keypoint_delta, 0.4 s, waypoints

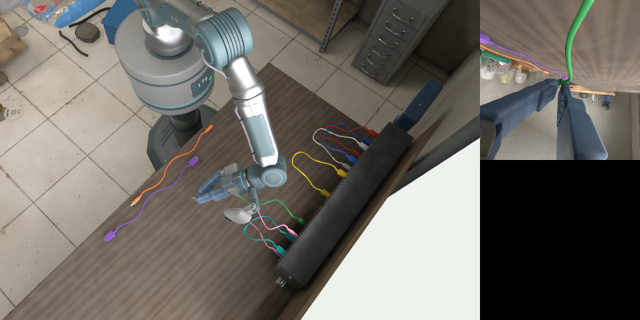R -107 982 282, -86 48 -19, 14 -14 -98, 6. Base. Camera 1067, 1 92 38, 100 -1 0

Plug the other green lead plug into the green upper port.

R537458555550516399582514404 B500500500
